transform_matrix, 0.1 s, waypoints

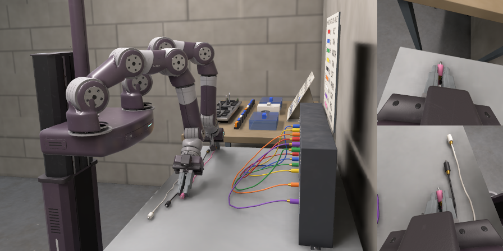R 306 -60 18, 0 -72 -70, -100 0 0, 13. L 298 516 18, -1 71 -71, 100 1 0, 12. Base. Camera 666 -1245 510, -27 94 -21, 96 26 -3
right matrix: -0.002 -1.000 -0.004 0.306 -0.697 0.004 -0.717 -0.060 0.717 0.001 -0.697 0.018; gripper: 0.013
left matrix: -0.010 1.000 -0.007 0.298 0.706 0.012 0.708 0.516 0.708 0.002 -0.706 0.018; gripper: 0.012
base: 0.000 0.000 0.000

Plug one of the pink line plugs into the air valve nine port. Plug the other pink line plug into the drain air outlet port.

right matrix: 0.008 -1.000 -0.003 0.316 -0.699 -0.003 -0.715 -0.057 0.715 0.007 -0.699 0.028; gripper: 0.000
left matrix: 0.003 1.000 0.004 0.304 0.708 -0.005 0.706 0.497 0.706 0.001 -0.708 0.038; gripper: 0.000
